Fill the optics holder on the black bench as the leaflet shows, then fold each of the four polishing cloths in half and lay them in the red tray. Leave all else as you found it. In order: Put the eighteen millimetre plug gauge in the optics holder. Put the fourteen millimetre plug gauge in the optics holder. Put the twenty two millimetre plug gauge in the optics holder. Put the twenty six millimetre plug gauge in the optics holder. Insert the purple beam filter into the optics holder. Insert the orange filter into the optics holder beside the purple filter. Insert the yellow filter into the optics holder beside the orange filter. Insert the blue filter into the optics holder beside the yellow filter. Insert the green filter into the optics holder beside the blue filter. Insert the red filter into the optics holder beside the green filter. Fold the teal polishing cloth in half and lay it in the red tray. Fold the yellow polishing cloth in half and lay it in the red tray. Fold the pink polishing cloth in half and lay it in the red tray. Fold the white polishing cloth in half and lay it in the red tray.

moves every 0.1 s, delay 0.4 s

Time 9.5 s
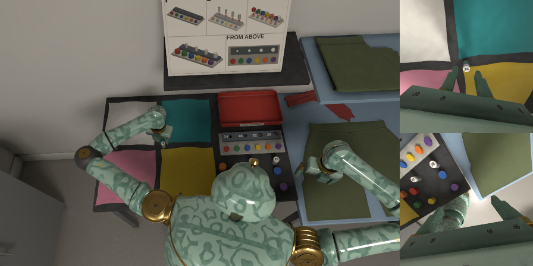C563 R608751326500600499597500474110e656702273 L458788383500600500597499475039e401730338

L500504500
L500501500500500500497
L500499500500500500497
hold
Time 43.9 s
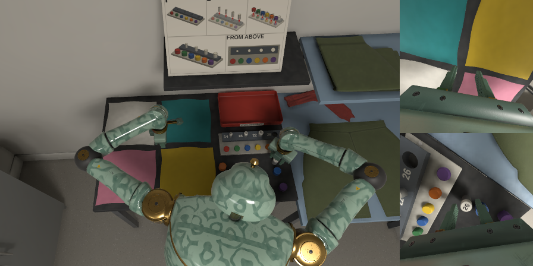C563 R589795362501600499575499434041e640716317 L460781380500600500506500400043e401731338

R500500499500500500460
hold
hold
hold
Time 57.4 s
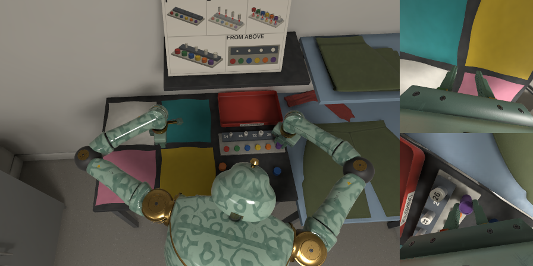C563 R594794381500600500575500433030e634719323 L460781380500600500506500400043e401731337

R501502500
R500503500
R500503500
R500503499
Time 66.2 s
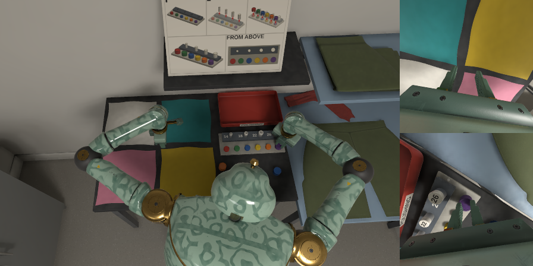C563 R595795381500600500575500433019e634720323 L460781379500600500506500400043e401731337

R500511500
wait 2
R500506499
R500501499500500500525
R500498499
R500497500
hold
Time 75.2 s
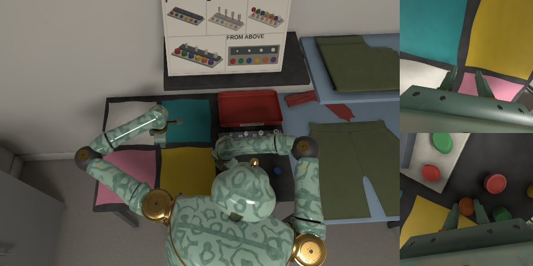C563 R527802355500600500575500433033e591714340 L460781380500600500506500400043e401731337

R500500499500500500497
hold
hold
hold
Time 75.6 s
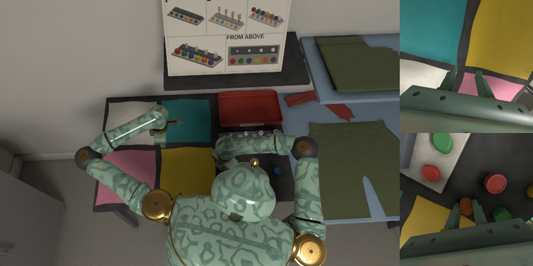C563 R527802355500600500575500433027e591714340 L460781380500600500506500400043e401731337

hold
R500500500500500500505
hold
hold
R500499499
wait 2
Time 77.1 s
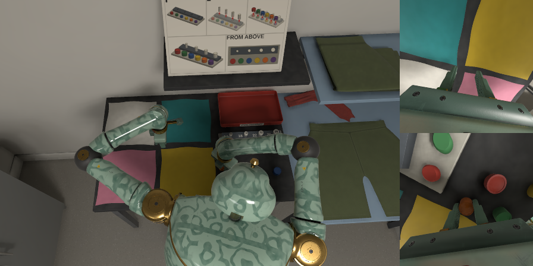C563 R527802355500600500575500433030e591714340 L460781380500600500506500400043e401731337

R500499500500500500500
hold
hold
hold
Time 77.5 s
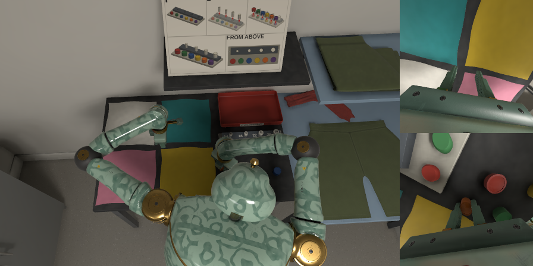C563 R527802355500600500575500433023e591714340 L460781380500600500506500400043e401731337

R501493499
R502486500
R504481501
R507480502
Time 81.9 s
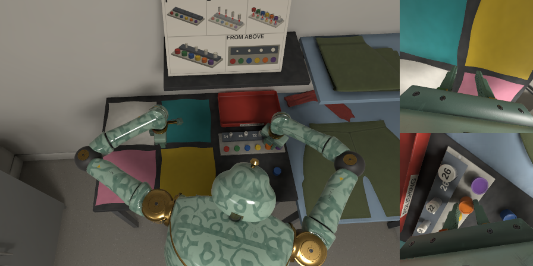C563 R582796380500600500574500433032e627718328 L460781380500600500506500400043e401731338

hold
hold
hold
R499502500
R500504500
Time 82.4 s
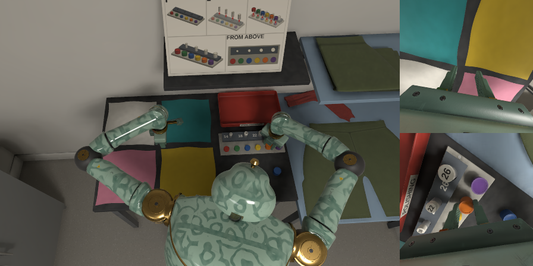C563 R582796380500600500574500433031e627718328 L460781380500600500506500400043e401731338

R500505501
R500507501500499500500
R499508501
R499509500
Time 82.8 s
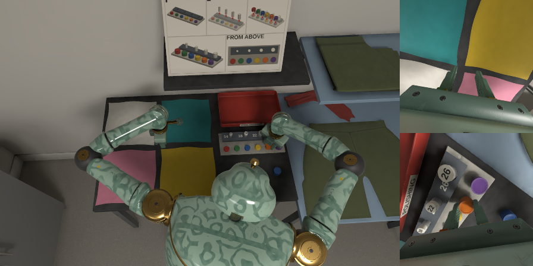C563 R582796380500600500574500433031e628718328 L460781380500600500506500400043e401731338

R499509500
R499507500
hold
hold
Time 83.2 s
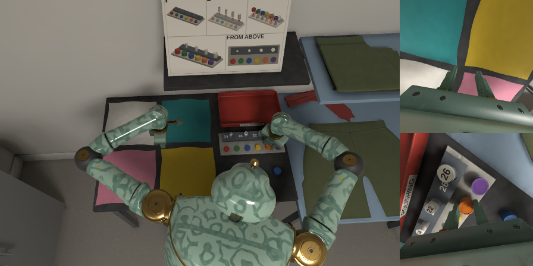C563 R582797380500600500575500433031e627719328 L460781379500600500506500400043e401731338

R499505500
hold
R499504500500500500511
R499501500
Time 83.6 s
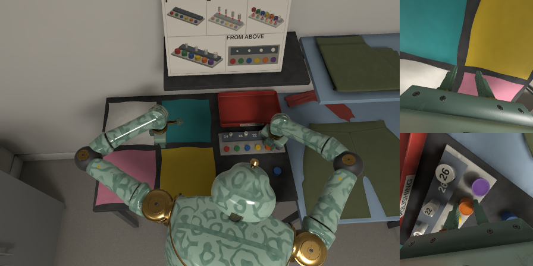C563 R582799380500600500575500433031e627720328 L460781380500600500506500400043e401731338

R499498501
R500491500
R501488499
R501487499
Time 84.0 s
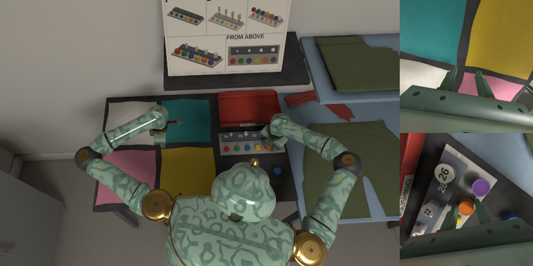C563 R582800380500600500575499433042e627720328 L460781380500600500506500400043e401731338

R500488500
hold
R500497499
R500499499
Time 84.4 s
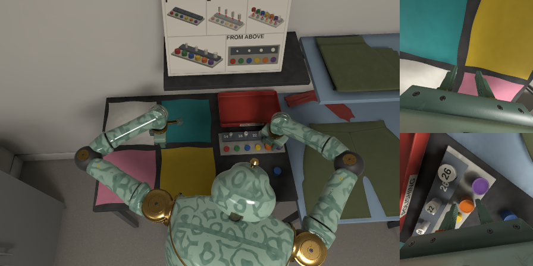C563 R582796380500600500575500433042e627719328 L460781380500600500506500400043e401731337

hold
R500500500500500500477
hold
hold
R500499499
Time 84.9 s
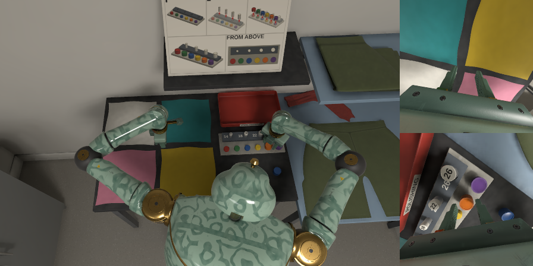C563 R582794380500600500575500433042e628717327 L460781380500600500506500400043e401731337

hold
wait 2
R500502500
R500504500
R500505499
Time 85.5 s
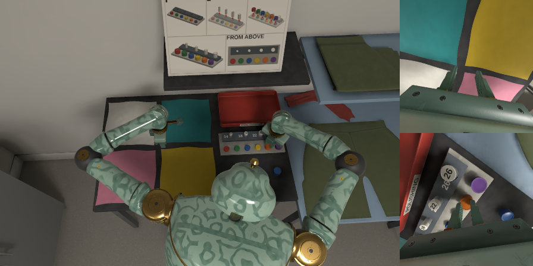C563 R582794380500600500575500433019e627717327 L460781380500600500506500400043e401731337

R500504499
R500506499
R500507499
R499508499
R500510499
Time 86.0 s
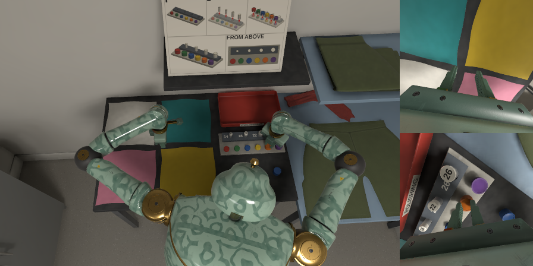C563 R582795381500600500575500433019e627718328 L460781380500600500506500400043e401731337

hold
hold
R500505499
R500500499
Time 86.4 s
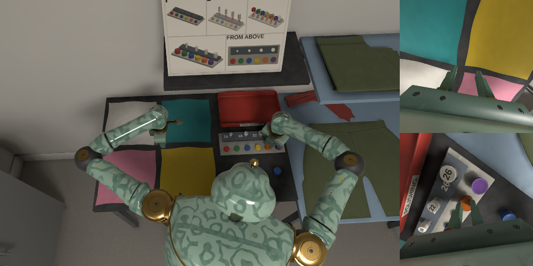C563 R582795381500600500575500433019e627718328 L460781379500600500506500400043e401731338

R499494499500500501500
R499488498500500501504
R497487493
R494492487500500500513
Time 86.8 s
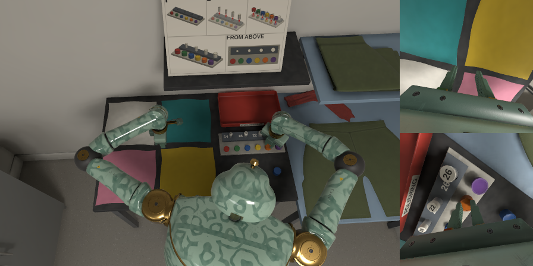C563 R582795381500600500575500433019e627718328 L460781380500600500506500400043e401731338

R488496477
R483497467500500500512
R478497460
R477498456500500500503
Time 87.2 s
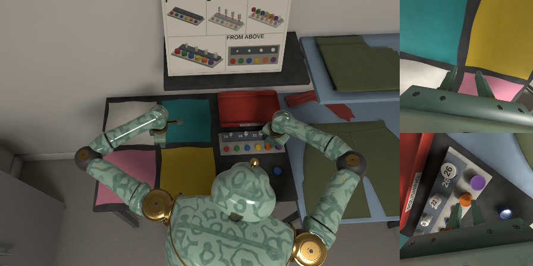C563 R582792380499600500575500433023e628716327 L460781380500600500506500400043e401731337

R477499457
R478500458
R478502458
R478503457
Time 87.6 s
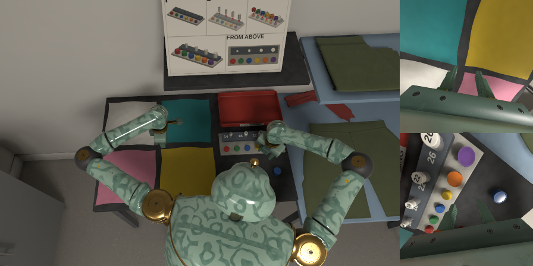C563 R574790365500600500575500433050e630712324 L460781380500600500506500400043e401731337

R477504456
R478505459499500500503
R482508466
R487510475
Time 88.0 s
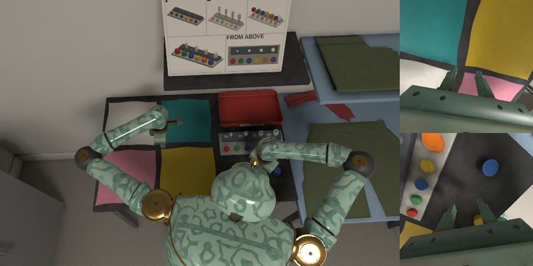C563 R565791347500600500575500433050e628707323 L460781380500600500506500400043e401731338

R493515486500500501497
R497520494500500501496e496518509
R500519499
R500515500
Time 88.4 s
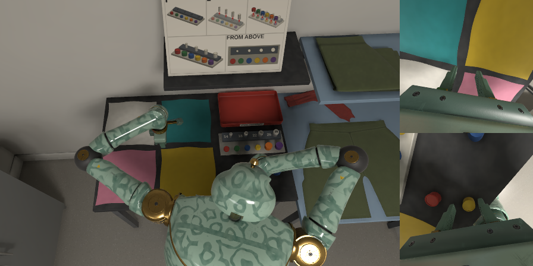C563 R558793333500600500575500433053e622704326 L460781380500600500506500400043e401731338

R500508500
hold
hold
hold
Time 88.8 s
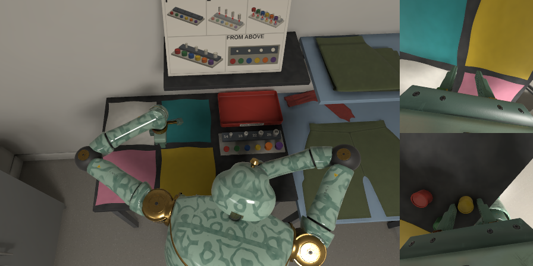C563 R556801330499600500574500433049e620709330 L460781380500600500506500400043e401732338

hold
R500499499500500500497
hold
R500500500500500500497
R500500500
R500500499500500500497
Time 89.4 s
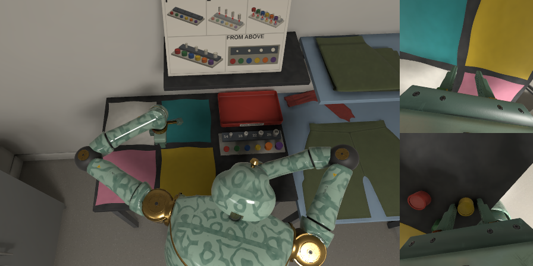C563 R556802329499600500574501433049e619711331 L460781380500600500506500400043e401732338

hold
R500499500500500500497
hold
R500500500500500500497
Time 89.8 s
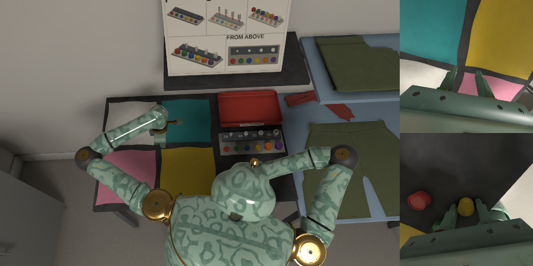C563 R556802330499600500574500433043e619711331 L460781380500600500506500400043e401732338

R500500499
R500500499500500499497
hold
R500500500500500500497
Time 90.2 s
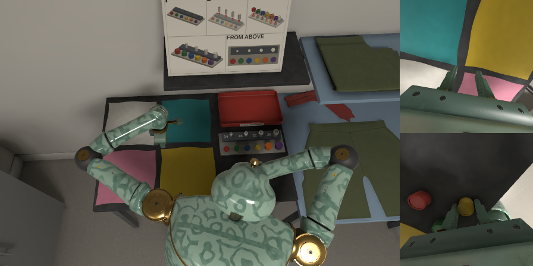C563 R556802330499600500574500433037e619711330 L460781380500600500506500400043e401732338

hold
hold
hold
hold
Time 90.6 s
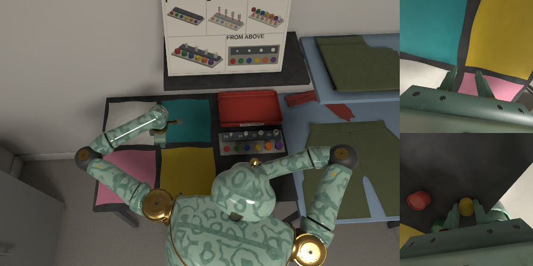C563 R556802329500600500574500433031e619710331 L460781380500600500506500400043e401732338

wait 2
R500492500
R500484501
R501479504
R503479508501499500500
R506483517
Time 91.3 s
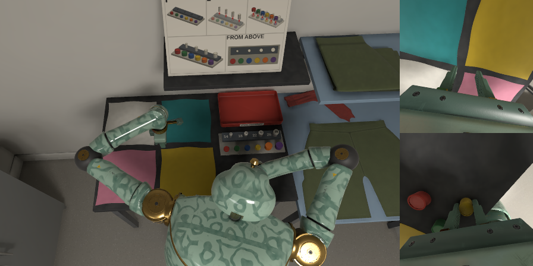C563 R556802330500600500574500433029e619711331 L460781380500600500506500400043e401732338

R508488527500500499500
R510492535
R511494540
R512496541
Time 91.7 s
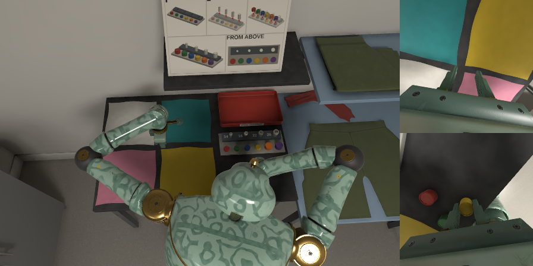C563 R556796331499600500575500433029e621705328 L460781380500600500506500400043e401732338

R512498540
R512500539
R511501537
R510502536
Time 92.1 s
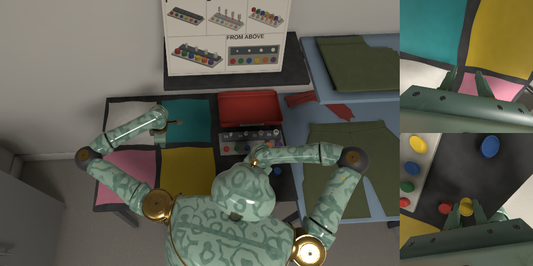C563 R560791345500600500575500434029e623705326 L460781380500600500506500400043e401732338

R510503535
R510504532
R508505528
R506504521
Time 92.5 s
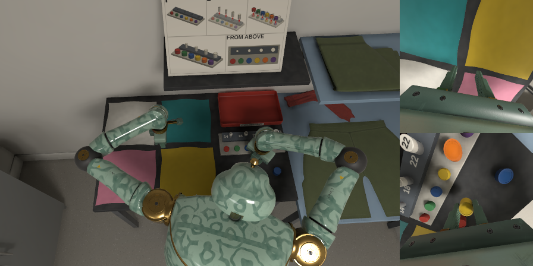C563 R565791362500600499575499434029e624709328 L460781380500600500506500400043e401732338

R504503514
R502501507
hold
hold
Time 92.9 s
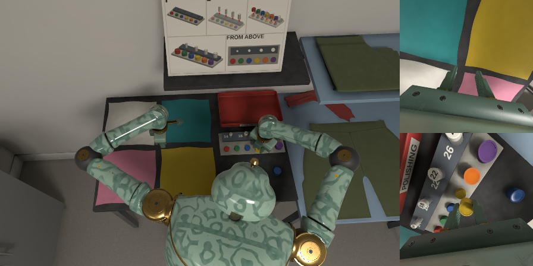C563 R569793375500600499575499434029e621714331 L460781380500600500506500400043e401732338

hold
hold
R499501499
R499503499
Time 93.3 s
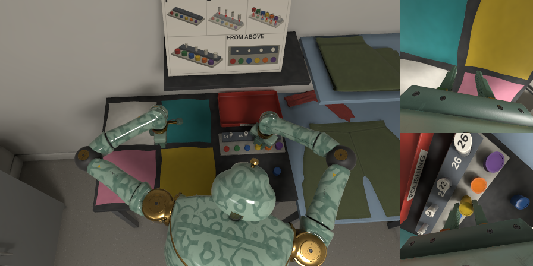C563 R570794379500600500575500434029e620716332 L460781380500600500506500400043e401732338

R500505499
R500505499
R500505499
R500504499
R500505500
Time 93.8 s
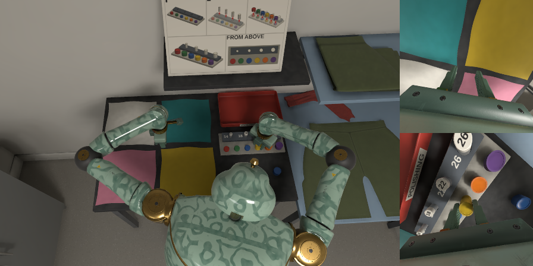C563 R570795379500600500575500434029e620716332 L460781380500600500506500400043e401732338

R500505500
hold
hold
hold
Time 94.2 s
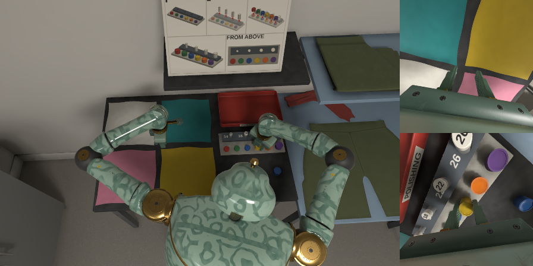C563 R570797379500600500575500434029e620717332 L460781380500600500506500400043e401732338

hold
R500500500500500500511
R500498500
R501493500
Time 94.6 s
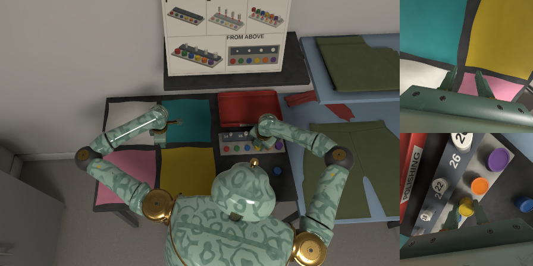C563 R570798379500600500575500434031e620718332 L460781380500600500506500400043e401732338

R501487500
R501484500
R500485500
R500490500
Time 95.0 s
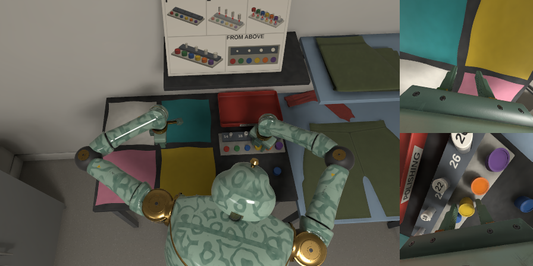C563 R570798379500600500575500433042e620718332 L460781380500600500506500400043e401732338

hold
hold
hold
R500500500500500500477
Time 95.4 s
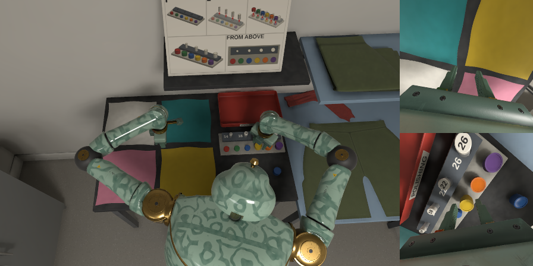C563 R570792379500600500575500433042e620715331 L460781380500600500506500400043e401732338

hold
hold
R500499499
hold
hold
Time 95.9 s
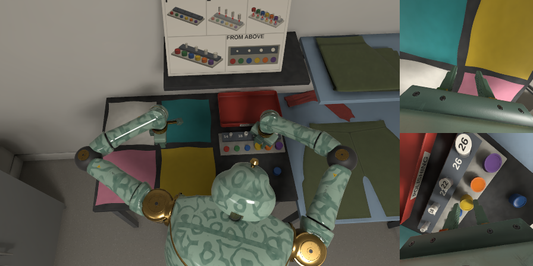C563 R570792380500600500575500433020e620714331 L460781380500600500506500400043e401732338

R500501500
R500503500
R500505499
R500505499
R500506499
R500508499
R500509499
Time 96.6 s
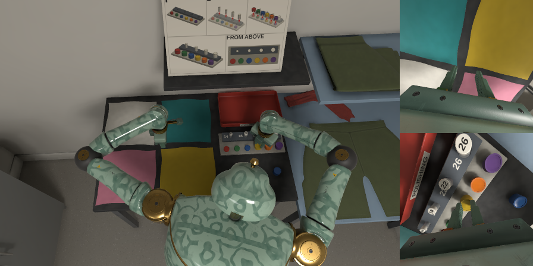C563 R570792380500600500575500433019e620715331 L460781380500600500506500400043e401732338

R500507499
R499508499
R499509499
R499508499
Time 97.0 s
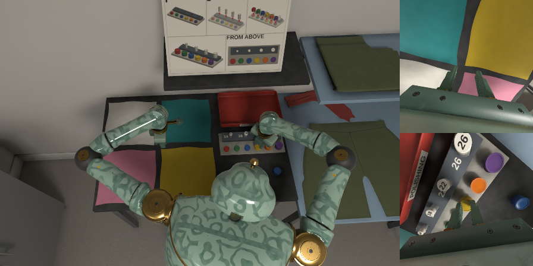C563 R570794380500600500575500433019e620716332 L460781380500600500506500400043e401731338

hold
hold
R499504498
R499499498
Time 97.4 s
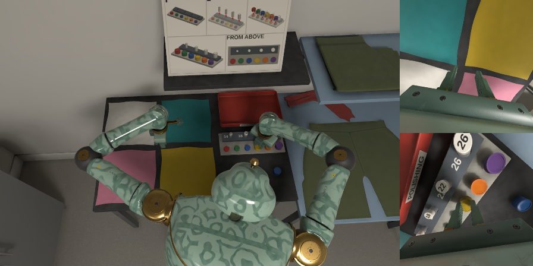C563 R570795380501600501575500433019e620717332 L460781380500600500506500400043e401731338

R498493498500500501500
R499487497500500501512
R505486490500500501500
R512491481500500501522
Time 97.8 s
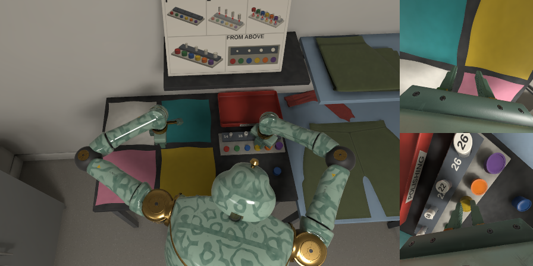C563 R570795380501600500575500433019e620717332 L460781380500600500506500400043e401732338

R520495469
R525497460
R527499457
R527503458499500500503
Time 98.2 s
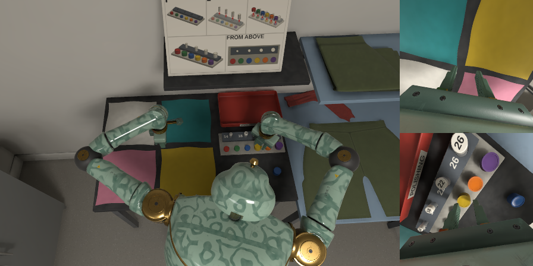C563 R571791377499600500575500434045e622714330 L460781380500600500506500400043e401732338

R525508461
R521512466
R513518478
R506522490499500499497
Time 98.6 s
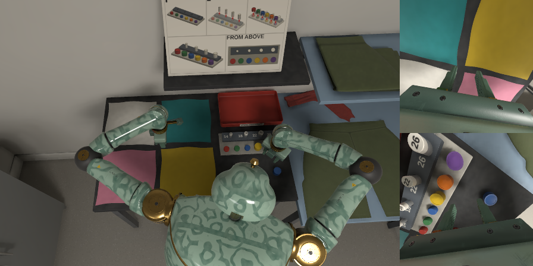C563 R582790361499600501575501433052e635711320 L460781380500600500506500400043e401732338

R501520498
R500516500
R500509499
hold
